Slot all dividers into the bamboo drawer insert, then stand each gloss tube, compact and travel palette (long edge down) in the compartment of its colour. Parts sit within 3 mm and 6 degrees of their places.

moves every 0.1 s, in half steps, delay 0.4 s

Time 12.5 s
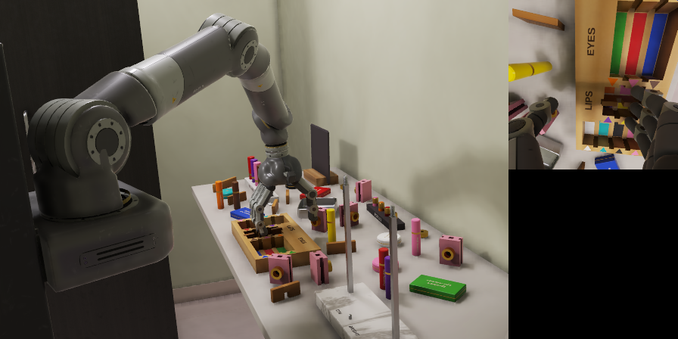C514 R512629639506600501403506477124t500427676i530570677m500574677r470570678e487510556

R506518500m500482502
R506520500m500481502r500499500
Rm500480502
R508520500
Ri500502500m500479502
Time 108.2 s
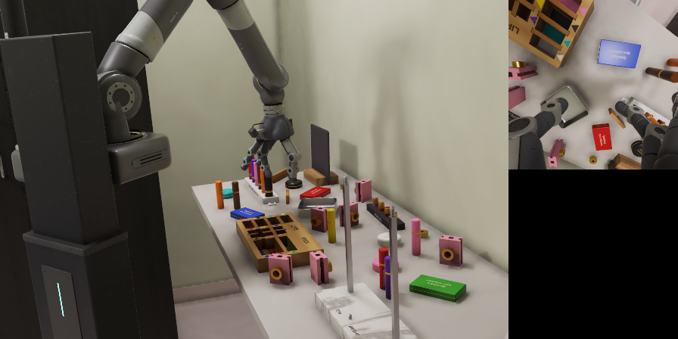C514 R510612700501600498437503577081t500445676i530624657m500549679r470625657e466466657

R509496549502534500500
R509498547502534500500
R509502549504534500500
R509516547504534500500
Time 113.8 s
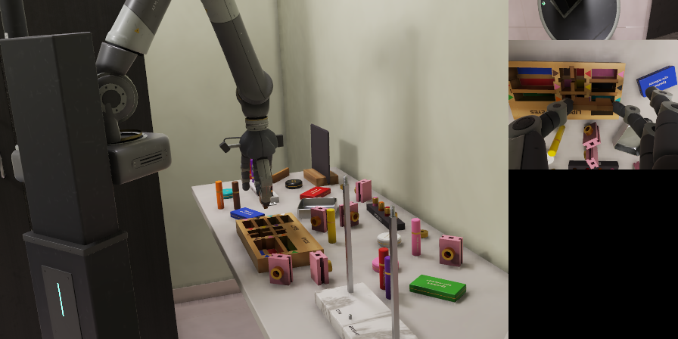C514 R497613646500600503482497598062t500455676i530595676m500541678r470597676e460453631

R500524498
hold
hold
hold
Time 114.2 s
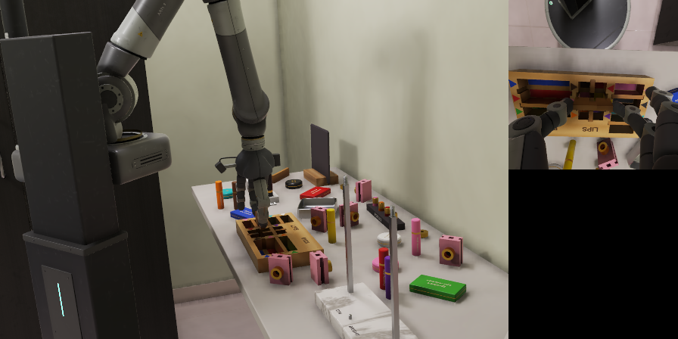C514 R494622635500600503480497598062t500455676i530595676m500541678r470597676e468458626

hold
R498500496508500502500
R498500494516500503500e510504428
R500500492520500501500
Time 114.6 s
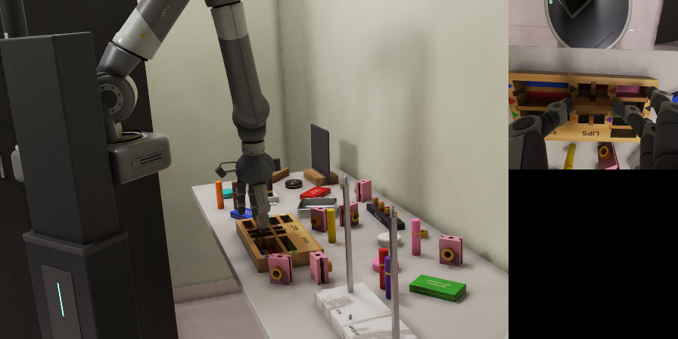C514 R494625635500600502480498598062t500455676i530595676m500541678r470597676e471460627

R500504496514500501500
R500508498
R500508500
R500506498
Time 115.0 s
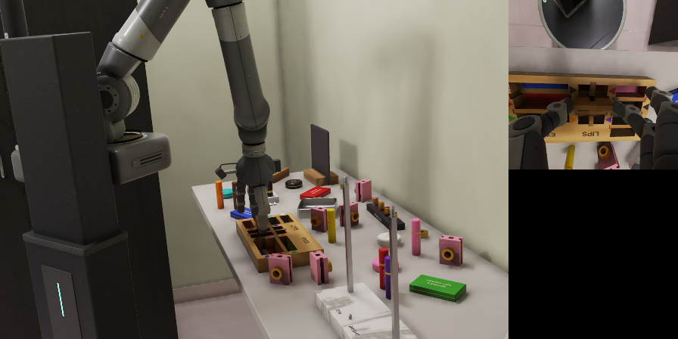C514 R494625634499600509480490597062t500455676i530595676m500541678r470597676e472460619

R500506496
R500508498498500500500
R500510504492500498500
R498510506484500497500
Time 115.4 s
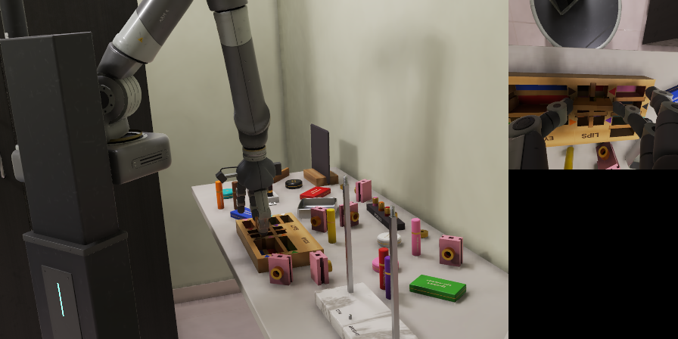C514 R494627634498599514480486597062t500455676i530595676m500541678r470597676e474462611

R498508508482500497500
R500506506
hold
hold
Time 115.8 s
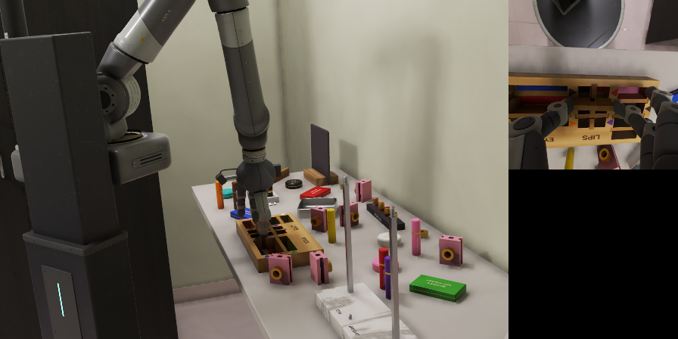C514 R494628634499600510480490597062t500456676i530595676m500542678r470597676e475463614

hold
Rt500511498m500482497
Rt500504499m500494499
Rt500499500m500501500
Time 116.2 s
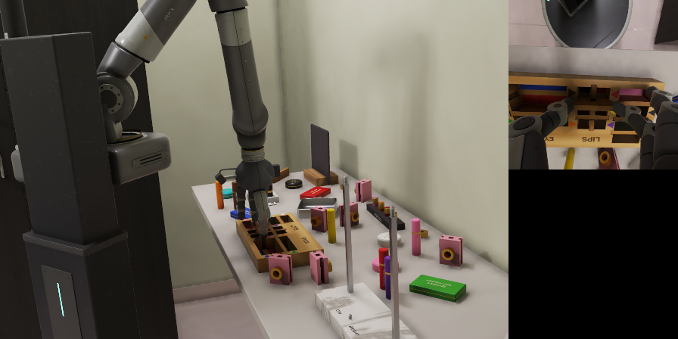C514 R494629635500600504479496598062t500456676i530595676m500542678r470597676e475463626

Rt500498500m500502500
Rt500497500m500503500
Rt500496500m500504500
Rt500492500i500514493m500507500r500513492
Rt500494500i500517491r500516490
Ri500517490m500504500r500516490
Ri500516489m500501500r500516489
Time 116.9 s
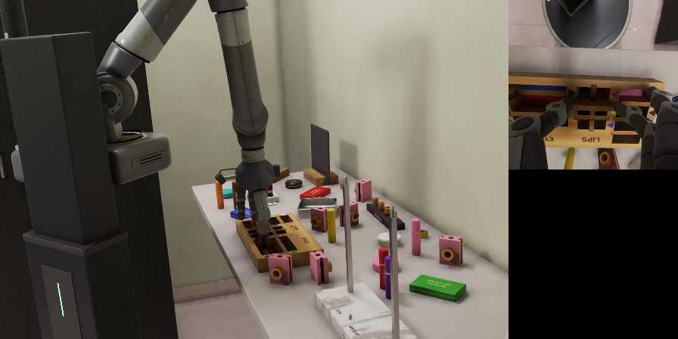C514 R494629635500600503479497598067t500454676i530595676m500544678r470597676e475463626

Ri500514490r500512491
Ri500511492r500509493
Ri500506495r500504496
Rr500503497
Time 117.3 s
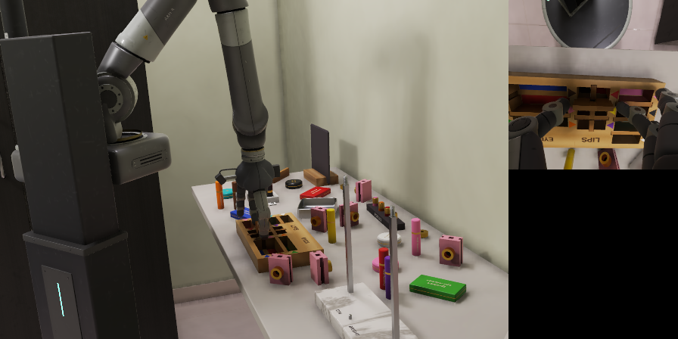C514 R494629635500600503479497598079t500448676i530609669m500551678r470611667e475463626

hold
R500496500i500502498r500504496
R500484500
R498472500
R498468500i500503497r500503497
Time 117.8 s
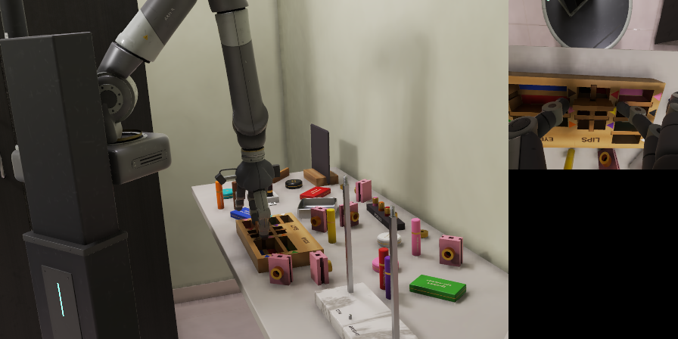C514 R494629635500600503479497598080t500447676i530623659m500551678r470622660e475463626

R500472498498500500500
R503484486494500500500
R506496472490500499500
R510502457488500499500r500503497
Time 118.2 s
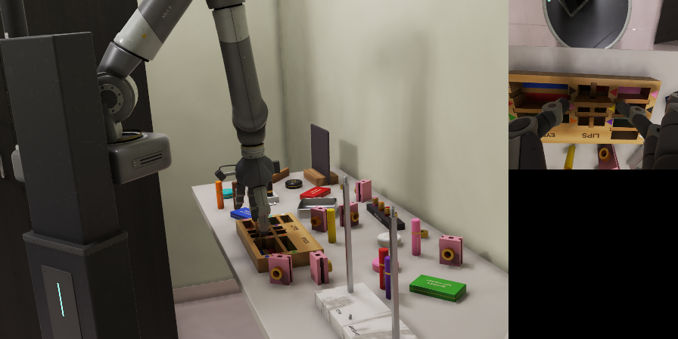C514 R494626635501600503479497598080t500447676i530623659m500551678r470621660e472460626

R511504449486500497500
R506512462488500497500
R503522482492500500500r500503497
R502526494
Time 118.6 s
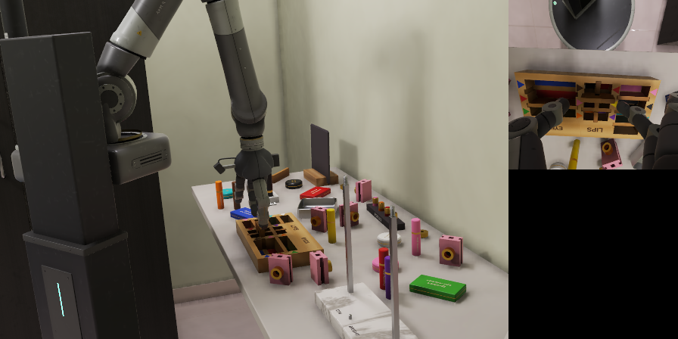C514 R494622632501600500479500598080t500447676i530622659m500551678r470620661e467457628

R500530496r500503497
R500526498r500503497
R500520500r500503497
R500512502m500499501
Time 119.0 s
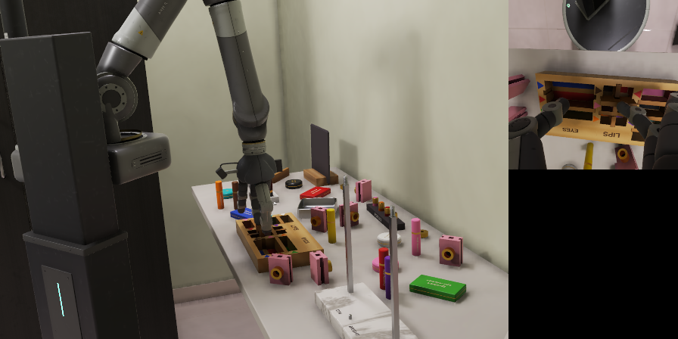C514 R496624623502600492479508598081t500447676i530622659m500551678r470619662e470460633

hold
hold
R500498498m500501502r500506495
R500490500
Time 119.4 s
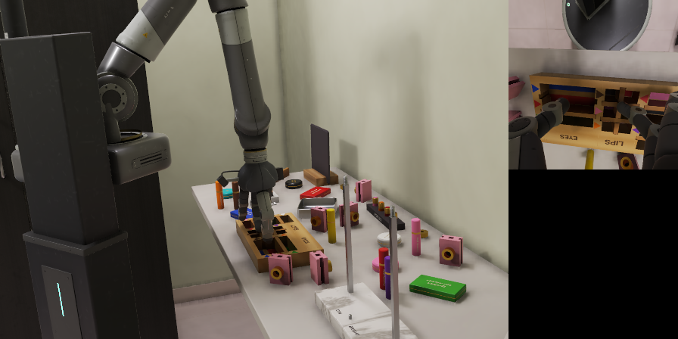C514 R496629623502600492479508597080t500447676i530622659m500550677r470617664e474463633

R500492502
Rm500500499r500505496
R500498500r500505496
Rr500505496
